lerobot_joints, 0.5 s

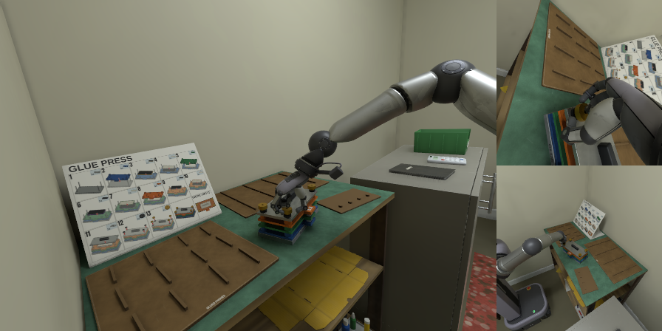R joints 132 22 41 96 -38 -26 -18, 528 22 90, 0 0 -100, 57 82 0, 18, tips 14 18 91, 14 61 91, 5 36 62, -9 34 55. Torso joints 629. Base. Camera 156 427 366, 77 -59 -24, -62 -78 -10
{"j1.pos": 132.1, "j2.pos": 21.8, "j3.pos": 41.0, "j4.pos": 96.0, "j5.pos": -37.7, "j6.pos": -26.3, "j7.pos": -17.7, "grip.pos": 23, "thumb_x.pos": 14.2, "thumb_y.pos": 17.6, "thumb_z.pos": 90.5, "index_x.pos": 14.0, "index_y.pos": 60.7, "index_z.pos": 91.3, "middle_x.pos": 5.5, "middle_y.pos": 36.4, "middle_z.pos": 62.3, "ring_x.pos": -8.8, "ring_y.pos": 34.1, "ring_z.pos": 55.4, "t1.pos": 629.0, "forward.pos": 0.0, "left.pos": 0.0, "turn_left.pos": 0.0}

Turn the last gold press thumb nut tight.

{"j1.pos": 130.1, "j2.pos": 19.4, "j3.pos": 42.8, "j4.pos": 92.6, "j5.pos": -38.3, "j6.pos": -27.5, "j7.pos": -16.3, "grip.pos": 23, "thumb_x.pos": 14.5, "thumb_y.pos": 17.8, "thumb_z.pos": 90.8, "index_x.pos": 13.9, "index_y.pos": 60.6, "index_z.pos": 91.2, "middle_x.pos": 5.5, "middle_y.pos": 37.1, "middle_z.pos": 62.1, "ring_x.pos": -8.7, "ring_y.pos": 34.1, "ring_z.pos": 55.5, "t1.pos": 628.3, "forward.pos": 0.1, "left.pos": 0.0, "turn_left.pos": -0.1}
